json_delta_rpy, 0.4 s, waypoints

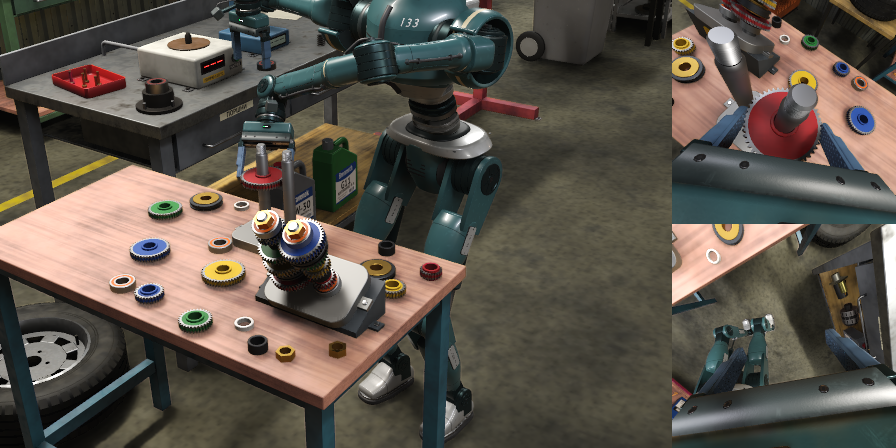R 280 -348 301, -1 0 -100, 0 -100 0, 110. L 531 -2 163, 56 44 -70, 63 -78 0, 97. Base. Camera 1636 1449 985, -60 -66 -46, -73 68 -2

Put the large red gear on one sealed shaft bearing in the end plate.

{"right": {"position": {"x": -0.8, "y": 0.2, "z": 0.4}}, "left": {"position": {"x": -3.3, "y": 1.4, "z": -74.3}, "rotation": {"roll": 0.3, "pitch": -0.1, "yaw": 0.2}, "grip": 0.79}, "base": {"forward": 0.2, "left": 0.1, "turn_left": 0.0}}
